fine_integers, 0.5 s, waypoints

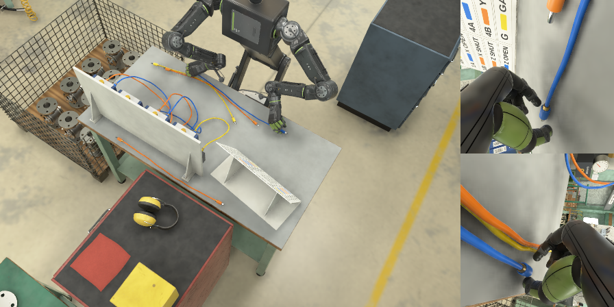R 239 -250 815, -28 -69 -67, 93 -38 1, 14, tips 15 26 124, 15 68 125, 6 43 74, -10 41 66, -22 40 59. L 292 373 820, -1 74 -67, -100 -2 0, 18, tips 15 -24 124, 15 -70 125, 7 -44 74, -10 -40 66, -21 -39 60. Base. Camera 1390 687 2550, -42 -23 -88, -54 84 3
23857,-25044,81477,20895,14033,-9225,1447,1533,2616,12404,1512,6803,12538,622,4323,7375,-1000,4067,6580,-2173,3956,5943,29153,37264,81970,-17431,17131,7740,1783,1521,-2389,12411,1540,-6977,12518,658,-4366,7403,-961,-4010,6641,-2145,-3898,5975,0,0,0

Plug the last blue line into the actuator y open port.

22947,-23165,82121,20878,14048,-9241,553,1538,3321,12316,1539,5942,12436,622,4320,7257,-1000,4067,6467,-2057,3955,5829,29217,37263,81473,-17432,17128,7736,1782,1512,-2396,12400,1523,-6991,12514,652,-4386,7371,-966,-4043,6616,-2129,-3890,6049,-10,4,-1
